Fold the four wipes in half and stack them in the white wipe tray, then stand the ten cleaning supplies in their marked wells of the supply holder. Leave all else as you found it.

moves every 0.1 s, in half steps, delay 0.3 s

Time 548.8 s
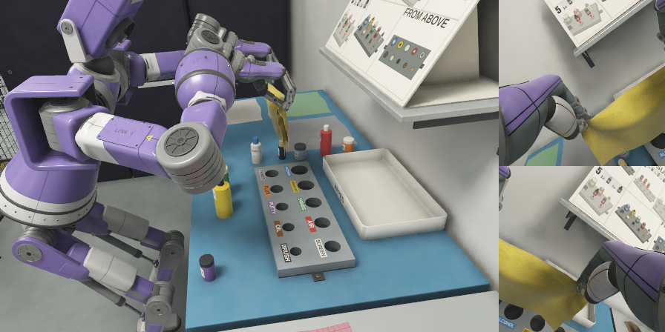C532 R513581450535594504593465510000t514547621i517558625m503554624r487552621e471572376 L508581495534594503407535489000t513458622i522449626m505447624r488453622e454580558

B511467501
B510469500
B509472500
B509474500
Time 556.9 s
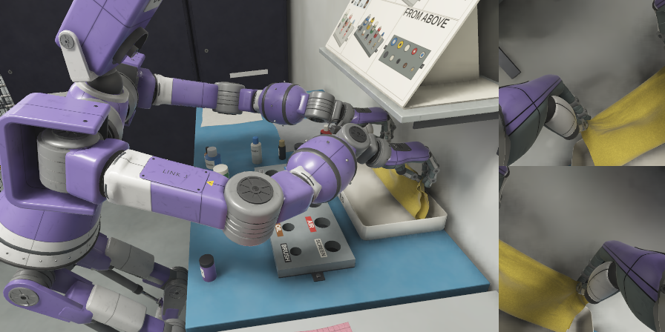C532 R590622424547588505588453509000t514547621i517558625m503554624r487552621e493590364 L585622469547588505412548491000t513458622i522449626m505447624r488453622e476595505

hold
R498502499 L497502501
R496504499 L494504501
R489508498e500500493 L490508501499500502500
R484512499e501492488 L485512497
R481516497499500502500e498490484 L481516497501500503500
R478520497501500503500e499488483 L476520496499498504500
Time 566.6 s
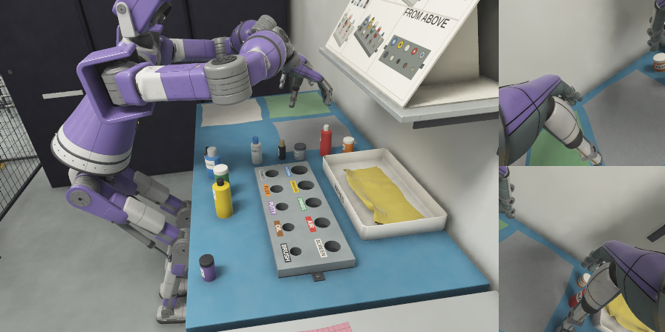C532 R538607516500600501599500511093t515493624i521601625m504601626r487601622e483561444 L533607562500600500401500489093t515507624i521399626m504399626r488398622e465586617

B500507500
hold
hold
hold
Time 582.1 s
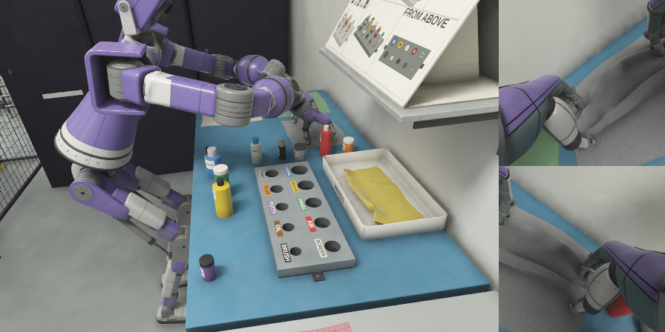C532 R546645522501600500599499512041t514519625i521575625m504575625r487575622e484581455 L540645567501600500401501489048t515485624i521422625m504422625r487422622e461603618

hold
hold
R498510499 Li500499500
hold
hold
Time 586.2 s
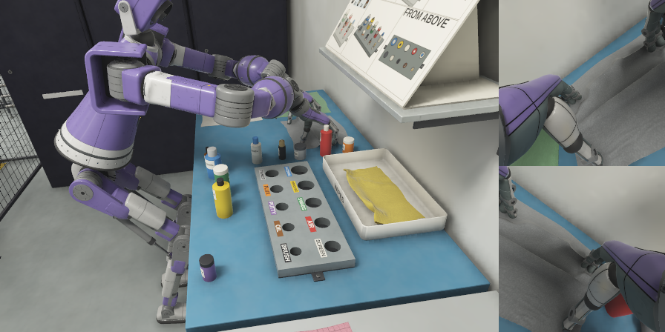C532 R546645522502600500599498511091t515493624i521599625m504598625r487600622e484581455 L540645567502600501401502489096t515509623i521396625m504397625r487394622e461603617

Lt501499500m499492499
R497506501t500496499m500497500 L497506501
R494506498 L496506499m500495499
R491506499 L491506499
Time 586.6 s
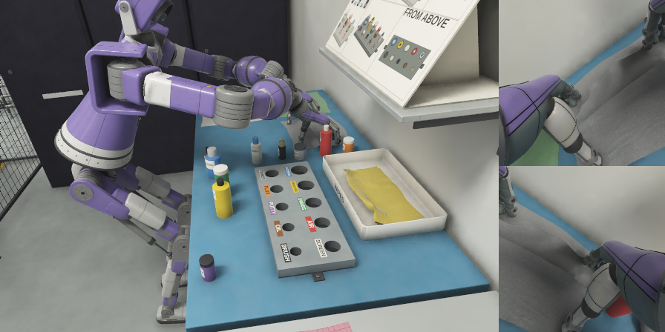C532 R546645522505600500599495511096t515488623i521606624m504610625r487607621e483582454 L540645567505600501401505489096t515509623i521394624m505401627r487393622e460603618

R488506497 L488506497m500499500
R485506497 L485506497
R482506498 L482506498
R481506497 L479508498
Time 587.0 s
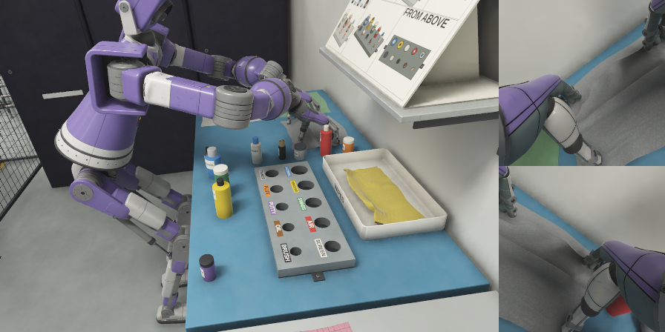C532 R546645522505600500599495511096t515487623i521606624m504607625r487607621e483582454 L540645567505600501401505489096t515507623i521394624m504394625r487393622e460604619

R481506497 L479506498t501504499
R481506497 L479506498t501505499
R481506497 L481508497
R481506497 L481506497t501504500
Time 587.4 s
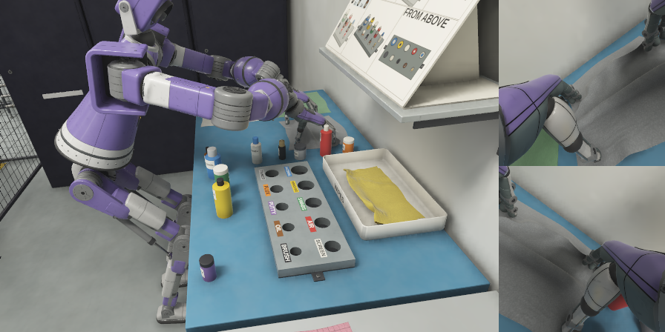C532 R543645522505600501599495511096t515488623i521606624m504607625r487607621e482582452 L537645566506600501401506489094t515503624i521394624m504394625r487393622e459604620

R481508497 L479506498
R482506498 L481508500
R482506498t500497498 L484508499t501505499
R484508499 L485508497
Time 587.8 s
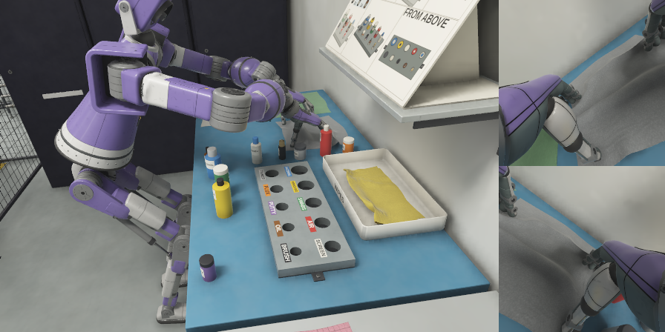C532 R539645521505600501599495511096t515488623i521606624m504607625r487607621e481582450 L533644566506600501401506489094t516503624i521394624m504394625r487393622e457605621

R487506498 L485506497
Rt501496499 L489506498
Rt502498500
R497506498t502500501
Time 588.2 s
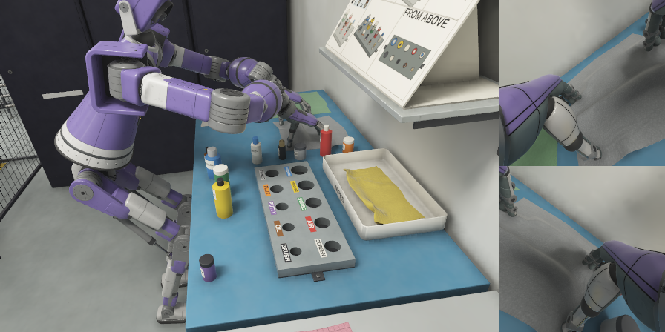C532 R536645521505600501599495511096t515490623i521606624m504607625r487607621e481582449 L530644566506600501401506489093t517502625i521394624m504394625r487393622e456605622

hold
Rt502501500
hold
hold
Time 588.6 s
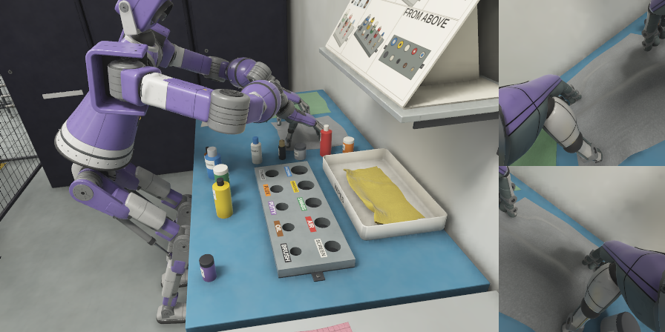C532 R536645521505600501599495511096t515489623i521606624m504607625r487607621e481582449 L529645566506600501401506489096t517505624i521394624m504393625r487393622e456606623

Rt502501500 Lt500503499
hold
Rt502502500 Lm500501500
Rt503502500
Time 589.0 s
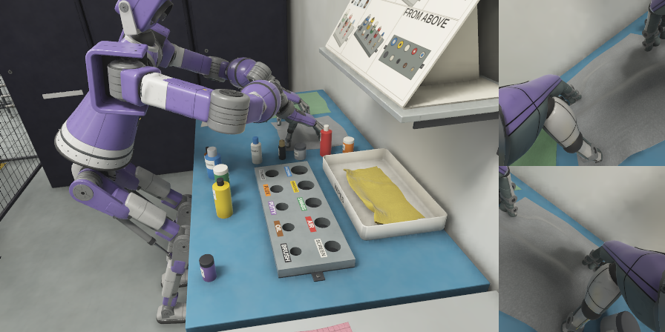C532 R535645521505600500599495511096t515490623i521606624m504607625r487607621e481582449 L529645566506600501401506489096t517505624i521394624m504393625r487393622e456606623

Rt503503501
Lt500502500
hold
Rt503502500
hold
Lt499503499
Rt503503501
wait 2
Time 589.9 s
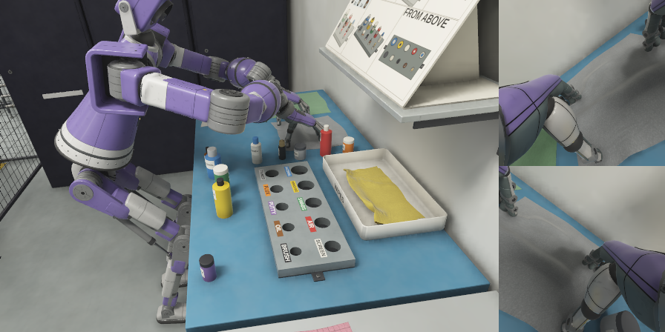C532 R535645521505600500599495512096t515490622i521606624m504607625r487607621e481582448 L529645566506600501401506489096t516505624i521394624m504394625r487393622e456606623

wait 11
R500504500t502505502i500497501m500498500r500498500 L497502501t499500501i500503501m500502500r500501500
R500500500t500513503i500488502m500493501r500492500 L498500499t499490502i500510501m500507500r500507500
R502494501t500512502i500484501m500487500r500487500 L500496500t499492501i500515501m500512500r500512500
R503488499t500509501m500488500r500487500 L503490499499498502500t499494500i500512500m500512500
R504486501500500500500i500496500m500490500r500494500 L504486501t500498500i500504500m500505500r500510499
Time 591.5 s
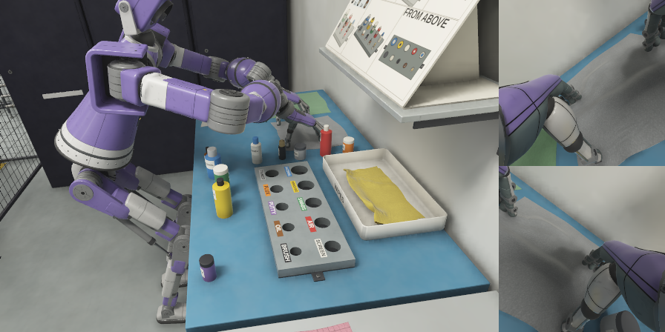C532 R535645521505600500599495512096t515491623i521604624m504606625r487605621e481582448 L529645565506600501401506489095t516505624i521396625m504394625r487394622e456606623

R507486500t499503500i500499500r500496500 L507486500t500498500i500502500m500505500r500504500
R513488502t500504500i500496500m500499500r500493500 L513490502501500503500t500494500i500504500m500502500r500506500
R519490503499500502500t500514500i500490500m500498500 L521492502t501479499i500513500m500506500r500505500
R524494504501498503500t500501500i500499500m500499500r500500501 L525492502t500499500i500501500m500501500r500502500
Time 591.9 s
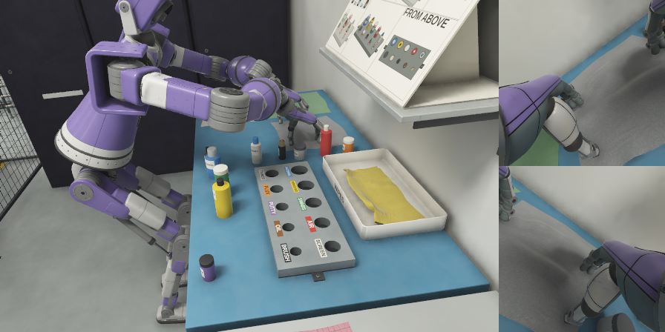C532 R536643521505600500599495512075t516501625i521590625m504592625r487592621e481581448 L530643565505600501401505488075t515498625i521409625m504406625r487407622e456605622

R527494503501498503500i500504500 L527494503499498502500t500505500i500496500m500501500r500499500
R523496501 L525496502
R521498502499500502500r500501500 L521498502
R516504501 L515504503499500502500
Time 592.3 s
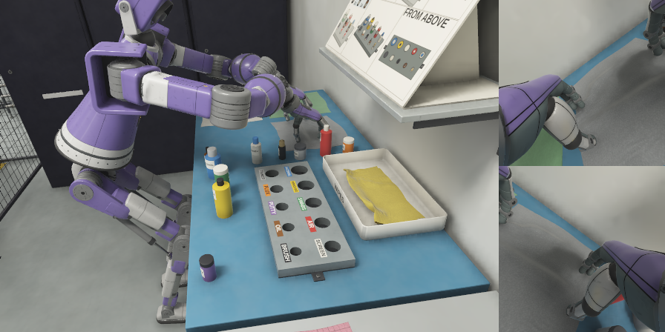C532 R540641521503600500599497512064t515509625i521585625m504590625r487588622e482580450 L534641566503600501401503488059t516487625i521416626m504410625r487412622e459604621

R512510501 L511510502
R507518500 L507516500
R504518501499500502500 L504518501502500501500
R502514501 L503514499
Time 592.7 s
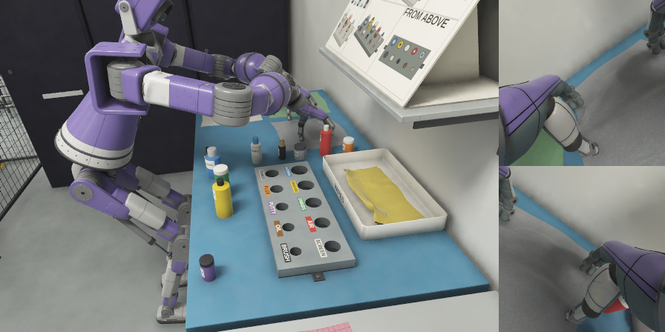C532 R544641522502600500599498512070t515505625i521590625m504590625r487590622e483579452 L538641566502600500401501487070t515495625i521410626m504410625r487410622e461603619

R502510501 L502510501
hold
hold
L500500500
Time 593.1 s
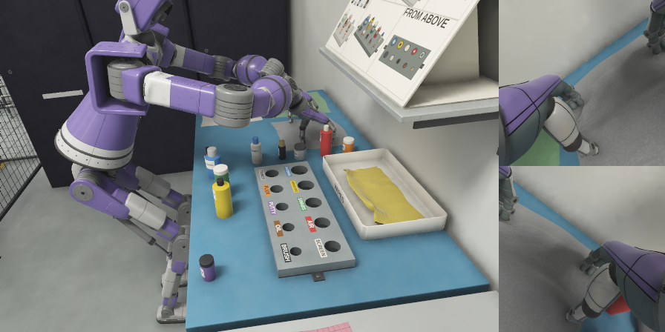C532 R545644522501600499599499512070t515505625i521590625m504590625r487590622e483581454 L539644566501600500401501487070t515495625i521410626m504410625r487410622e461604617

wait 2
R500504500 L500502500
R502506501 L503506499
R502506501 L503508499
R500508500 L502508501
L500508500
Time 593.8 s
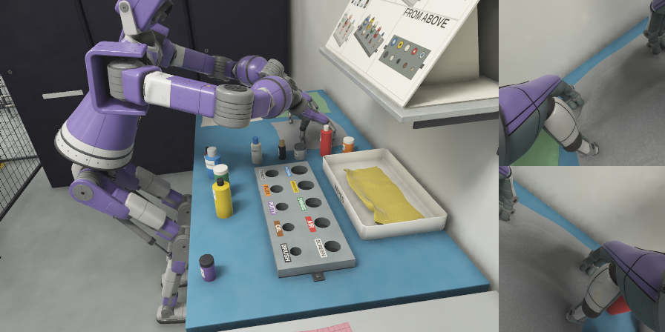C532 R545645522501600499599499512070t515505625i521590625m504590625r487590622e483581454 L539645567501600500401501487070t515495625i521410626m504410625r487410622e461604617

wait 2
L500510500
Rt501500500
L500508500t500499500
hold
R500508500
Lm500500501
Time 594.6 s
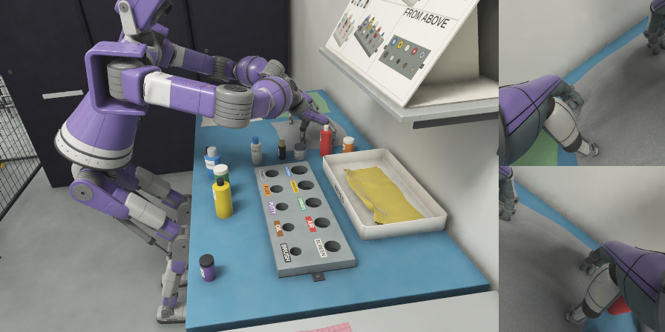C532 R545645522501600499599499512071t514504624i521590625m504590625r487590622e483581454 L539645566501600500401501487071t515497624i521410626m504410625r487410622e461604617

Rt502500500
Lt501499500
hold
Rt501503500i500497500m500497500r500498500 Lt501497500i500502500m500503500r500502500
R500508500502500501500t501505500i500495500m500495500r500496500 Lt500495500i500504500m500505500r500505500
Ri500495500 Li500504500
Rt501506500i500495500r500496500 Lt500494500i500504500r500505500
Ri500495500m500495500r500496500 Li500505500r500505500
Rt500506500i500495500r500495500 Lt501494500m500505500r500505500
Rt500506500i500495500m500499500r500495500 Lt501494500i500505500m501500500r500505500
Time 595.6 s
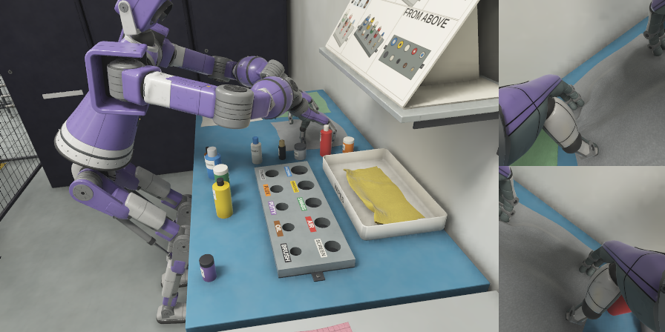C532 R545645522501600500599499512067t515505624i521585625m504589625r487587622e483582454 L539645566501600500401501487069t514496624i521414625m504411625r487414622e461604617

R501510498499500502500i500495500r500495500 L499510502i500505500r500505500
Rt501506500i500495500r500495500 Lt500494500i500505500r500505500
Rt501506500i500495500r500495500 L500510500499500502500t500493500i500505500r500505500
R498508499t501506500r500494500 L502508501i500505500r500505500
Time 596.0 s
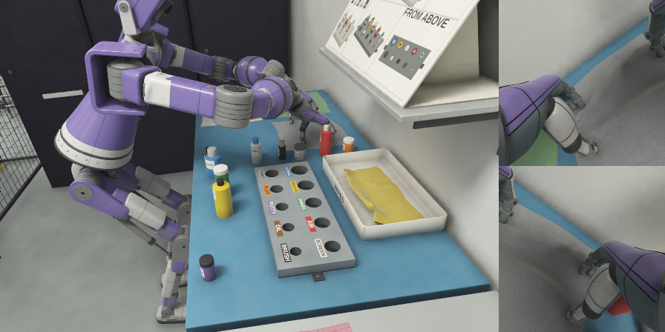C532 R545645522501600500599499512063t514506624i521580625m504588625r487581622e483582454 L539645566501600500401501487065t515495624i521419626m504411625r487420622e461604617

R498508499t500507500i500495500m500501500r500494499 Lt500499500r500505500
Ri500499500r500494499 Li500505500r500506500
Rt500506500r500494500 L498510499501500503500i500505500m500499500r500506500
Rt500506500 Li500506500r500506500
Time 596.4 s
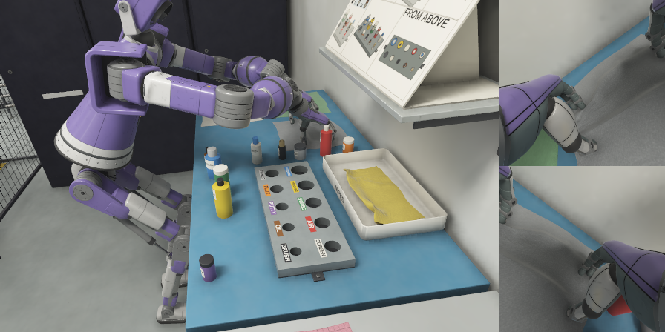C532 R545645522501600500599499512059t515509624i521579626m504588625r487574622e483582454 L539645567501600500401501487060t515491624i521421626m504412625r487426622e461604617

R501510498501500503500i500499500r500495500 Lt500498500i500501499m499500500r500502500
Ri500499500r500495500 Lt501493500i500504499m500502500r500490500
R501508498t501506500r500494500 Lt501489500i500506499m500503500
Rr500495500 Lt501487500i500507500m500504500
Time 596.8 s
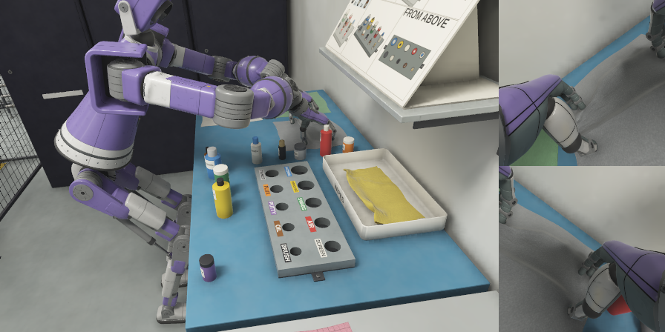C532 R545645522501600500599499512058t514511624i521580626m504589625r487568622e483581454 L539645566501600500401501487061t515492624i521421626m505412625r487434622e461604617

Rr500495500 L500508500i500506500m500505500
Rt500505500r500494500 Lt501488499i500506499m500505500r500501500
R501508498499500502500r500495500 Lt501489499i500507499m500505500r500503500
Rt500505500r500494500 Lt501490499i500507499m500505500r500504500
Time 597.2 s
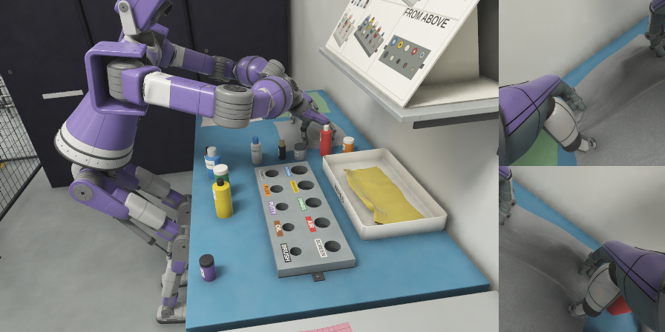C532 R545645522500600500599500512055t515515624i521580626m504589625r487561622e483582454 L539645566500600500401501487053t515487624i521425625m504414625r487423622e461604617

Rt500505500r500494500 Lt501492499i500505500m500505500r500504500
R501510498499500502500t500505500r500494500 Lt501493499i500505500m500506500r500504500
Rt500506500r500494500 L500510500501500503500t500494499i500505500m500506500r500504500
R501508498t500502500r500498500 Lt500495499i500505499m500506499r500504500
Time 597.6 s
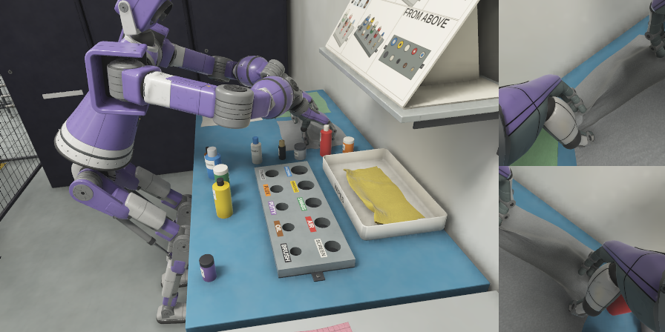C532 R545645522500600500599500513053t515516624i521580626m504589625r487555622e483581454 L539645566500600500401501487039t515478624i521431624m504417625r487426622e461604617

R501508498499500502500t501506499i500497500m500498500r500526500 L497510501i500505499m500506500r500503500
Rt501511498i500494499m500496500r500529500 Lt500497500i500505499m500506500r500503500
Rt501513498i500493499 L497510501499500504500i500506499
R498508499i499493499m500496500r501509499 Lt500497500i500506499m500503500r500502500
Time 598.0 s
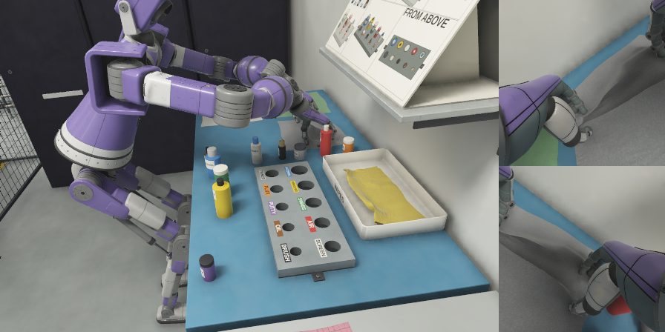C532 R545645522500600500599500513053t515516625i521579626m504589625r487549622e483581454 L540645566501600501401501487028t516471623i521434625m504422625r487431622e461604616

Rt500506499i499493499m500495500r500501499 Li500507499m500504500r500502500
R498508499499500504500t499496502i500500501m500498501r500497500 Lt500497500r500503500
Rt499498502i500497501m500495501r500495500 Lm500504500
Ri500497501m500500501 Lt500498500i500507499m500504500r500502500
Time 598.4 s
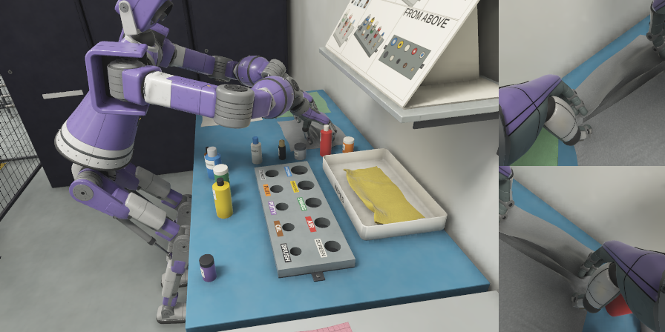C532 R546645522500600500599500513036t516529623i521574625m504587625r487576622e484581455 L540645567500600500401500487023t516468623i521436625m505425625r487434622e461604616

Rt500503500i500495500r500495500 Lt500498500m500505500r500502500
Rt500504500i500494500r500495500 Lt500498499r500502500
Rt500504500i500493500r500495500 Lt500497499i500508498m499504499r500503500
Rt500504500i500498500r500495500 Lt500497499
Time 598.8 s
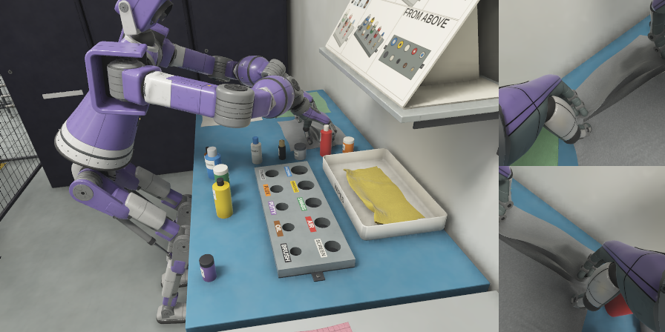C532 R546645522499600500599501513037t515527625i521571626m504586625r487571622e484581455 L540645567500600500401500487018t516465623i521438625m505427625r487436622e461604616

Rt500503500r500495500 L494510498
Rt500504500r500495500 Li499508498m500501500r500501500
Rt500504500r500495500 Lr500501500
Rt500504500r500495500 Lm500501500
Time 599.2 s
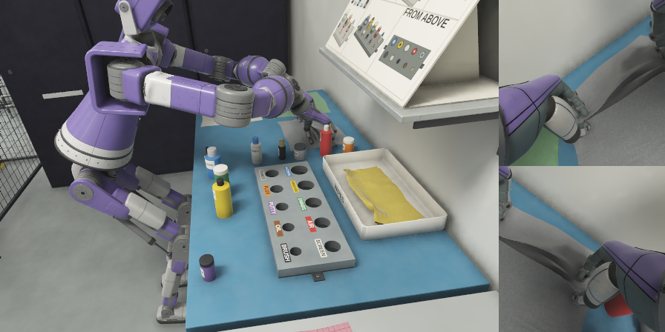C532 R546645522499600500599501513032t515531625i521570626m504586626r487566622e484581455 L540645567500600500401500487013t516463622i521439625m504432624r487439622e461604616

Rt500505500r500495500 Lt500499500m500501500r500501500
Rt500504500r500495500
Rt500504500r500495500
Rt500505500r500495500 Lt500499500i500507498m500501500r500501500
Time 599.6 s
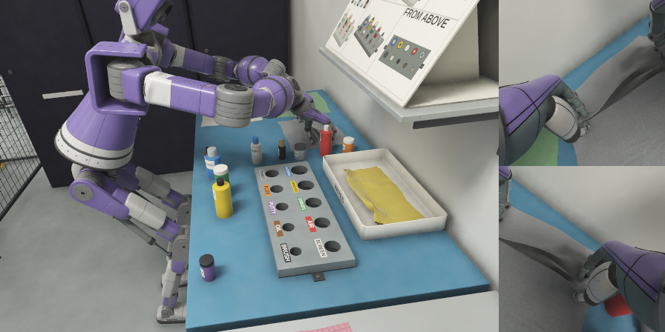C532 R546645522499600500599501513028t515536625i521571626m504587626r487559622e484581455 L540645566500600500401500487010t516462622i521441625m504433624r487440622e461604616

Rr500495500
Rt500506500r500495500
Rr500495500 Lt500498500m500501500r500501500
Rt500504499r500496500
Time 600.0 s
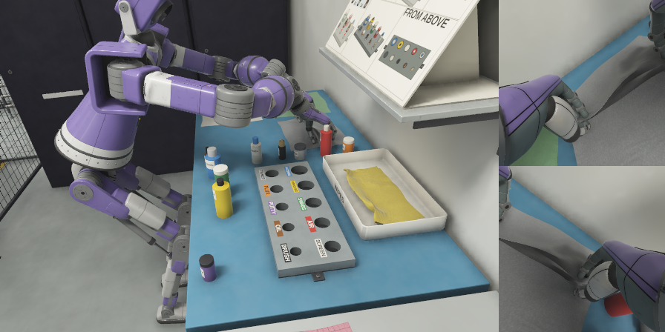C532 R546645522499600500599501513023t515541625i521571626m504587626r487553622e484581455 L540645566500600500401500487009t516462622i521441625m504434624r487441622e461604616

Ri500493499m500497500r499513501 Li500507499
Rt500507497i500490498m500495499r500521500 Lt500498499m500501500r500501500
Rt500510496i500488497m500494499 Lt500497499
Ri500490498 Li499507498m500502500r500502500
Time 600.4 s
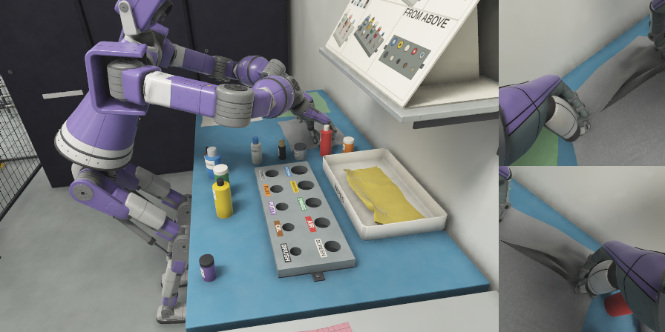C532 R546645522499600500599501513019t515545625i521571626m504587626r487548622e484581455 L540645567500600500401500487008t516461622i521442625m504435624r487442622e461604616

hold
hold
R496508499 Lt500498500i500507498
hold
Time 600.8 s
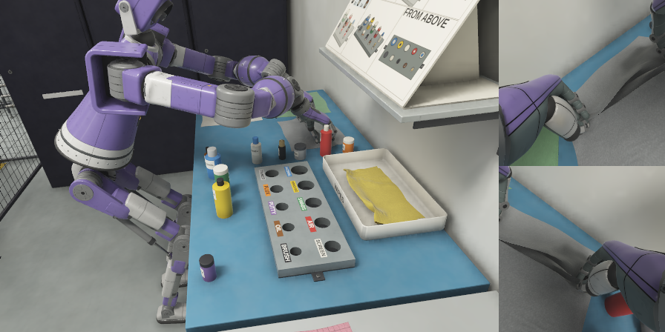C532 R546645522499600500599501513009t515551623i521565625m504585625r487568622e484581455 L540645567500600500401500487004t516459621i521444625m504436624r487444622e461604616

Lm500501500r500501500
Li499507498
Lt500498499
Rt501508497i500492498m500498500 Lt500494498i499510497m500502500r500501500
Rt503517492i500487496m500495499 Lt501485494i499515494m500505499
R496508499500500500500t503521489i500485495m500493499 Lt502482492i499517493m500506498
R496510499 Lt502484493i499517493r500502500
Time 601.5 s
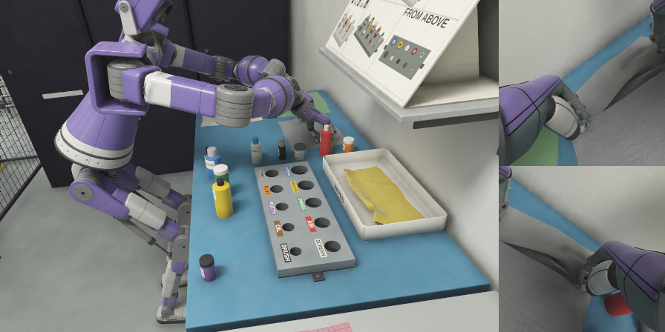C532 R546645522499600500599501513007t515551622i521565625m504582625r487569622e484581455 L540645566500600500401500487002t516458622i521444626m504438624r487445622e461604616

Ri499484495 Lt502485493m501504498
hold
L497510498t503486493i498518492m500503499r500502500
Rt505516492i499483495 Lm500503500
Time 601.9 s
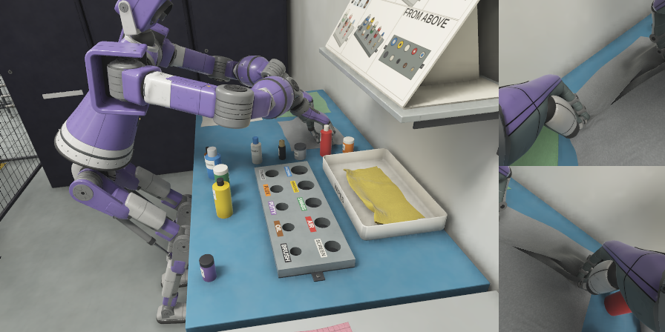C532 R546645522500600500599500512001t514555621i522566625m504577624r487568622e483581454 L540645567500600500401500487000t515452620i521446626m504443623r487447622e461604616

R497508501 Li498519492
Lt505485493
Rt506515492m500499500r500499500 Lm500503499r500501500
Rt506516492i499481494m500497500r500498500 L497508498i497518492
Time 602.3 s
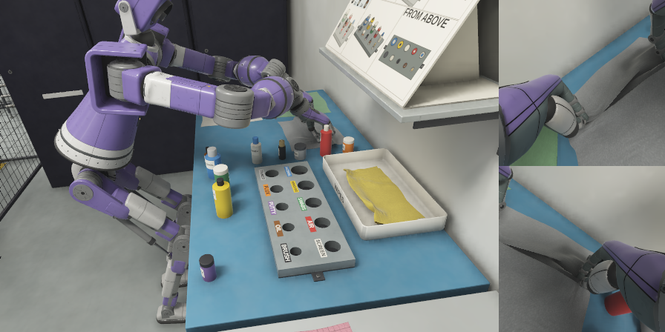C532 R546645522500600500599500512000t512558620i521566625m504575624r487569622e483581454 L540645566500600500401500487000t513452620i518446626m504444623r487449622e461604616

R497510501 Lt504485493
R500500500500500500500r500498500 L502500501500500500500t501507505i498499500m500501502r500503500
Ri499480494m500498500 L502500501t501507505
Lt502505504m500502501
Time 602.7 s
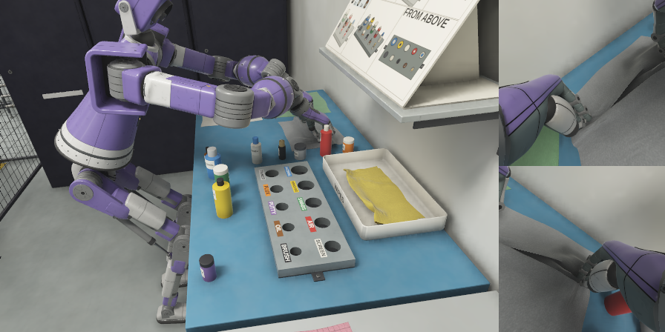C532 R546645522500600500599500512000t512559620i522566626m504574624r487568622e483581454 L540645567499600500401499487000t514450620i523450625m504445623r487450622e461604617

Ri498481494r500499500 Lt502501502m500505500
Rm500498499 Lt502500502m500505500
Rt507515492r500499500 Lm500506499
Lm500507499
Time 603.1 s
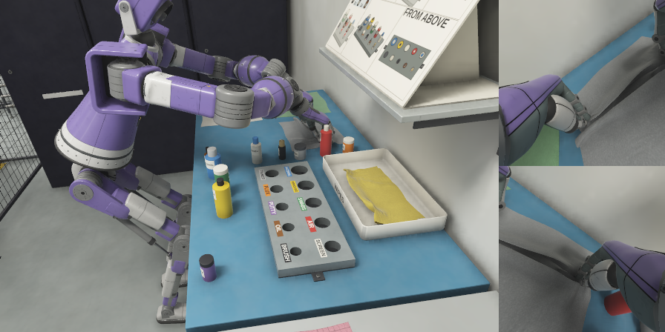C532 R545645522500600500599500512000t511560619i523562625m504573624r487566622e483581454 L540645567500600500401500487000t513452623i522447626m504445626r487452622e461604617

Lt503493498i499507498m501505498
Lt504482493i498513495m501507496
Lt505472487i498518492m502510494
Lt505472486i498518492m501511494
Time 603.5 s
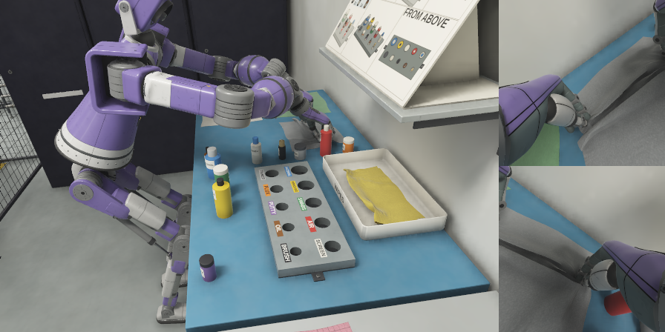C532 R545645522500600500599500512000t510561619i522560625m504574624r487565622e483581454 L540644567500600500401500487000t513453624i522446626m503447627r487453622e461604617

hold
Li503519492
hold
hold
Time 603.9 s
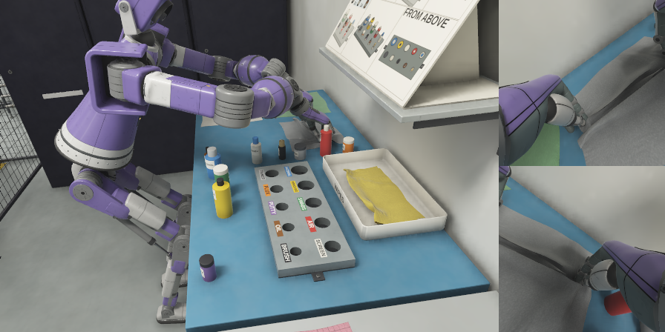C532 R545645522500600500599500512000t510561619i522559625m504574624r487565622e483581454 L540645567500600500401500487000t510450623i517447626m504446627r487453622e461604617

Lt508475488
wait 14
Lt506481491i500513494m501508495r500497500
L501504503501500503500t504505501i501495500m500493499r499485502
L502504501499500504500t503531503i501474502m500474501r498469501
L502502501499500504500t503537502i501470500m501472500r500468500
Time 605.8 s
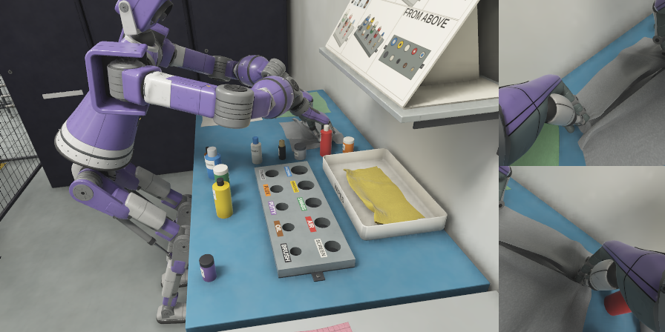C532 R545645522500600500599500512000t510561619i522559625m504574624r487565622e483581454 L540645567500600500401500487000t511449623i520448626m503446627r487453622e461604616

L502502501499500504500t503534501i500470499m502477499r501480498
Lt501525498i500476496m502480497r502490498
L502504501499500504500t500513499i499482497m502485498r501495499
L502502501499500504500t500506500i499488498
